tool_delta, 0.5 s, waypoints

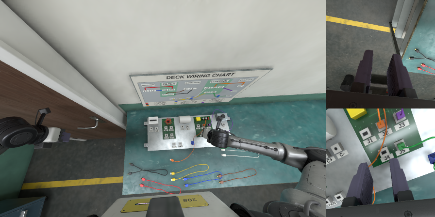R 284 709 112, 6 94 33, 98 1 -20, 28. L -458 514 56, 0 100 0, 100 0 7, 24. Base. Head -4 69. Camera 851, 0 93 36, 100 0 0

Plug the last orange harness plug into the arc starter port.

R446452466492452559500 L500500500 B500500500
